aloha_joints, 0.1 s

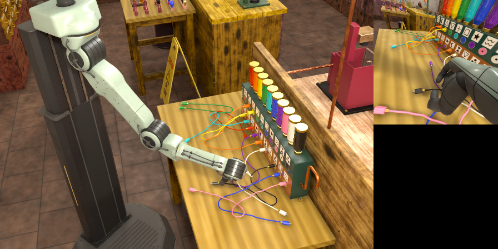R joints -11 34 53 39 -101 -73, 553 226 61, -37 -5 -93, -8 100 -2, 13, tips 22 34 128, 23 79 130, 8 53 90, -14 48 80. Torso joints 707. Base. Camera 1251 -811 1331, -52 60 -61, 78 62 -6
[-0.195, 0.595, 0.917, 0.681, -1.759, -1.278, 0.11, 0.022, 0.034, 0.128, 0.023, 0.079, 0.130, 0.008, 0.053, 0.090, -0.014, 0.048, 0.080, 0.707, 0.000, 0.000, 0.000]

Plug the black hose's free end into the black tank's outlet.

[-0.216, 0.620, 0.857, 0.642, -1.815, -1.410, 0.12, 0.022, 0.034, 0.128, 0.023, 0.079, 0.130, 0.008, 0.053, 0.089, -0.014, 0.048, 0.080, 0.707, 0.000, 0.000, 0.000]
